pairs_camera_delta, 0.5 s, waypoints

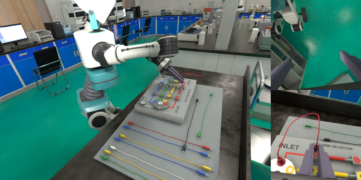R 288 -63 910, 75 66 -3, -47 49 -73, 11. L -186 -465 1263, 9 85 52, -41 -45 79, 128. Base. Camera 558, -8 -85 -52

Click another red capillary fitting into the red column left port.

R: position x=+0 y=+2 z=+1 rotation rx=+0.1 ry=+0.3 rz=-0.6 grip=-11 | L: position x=+0 y=+0 z=+0
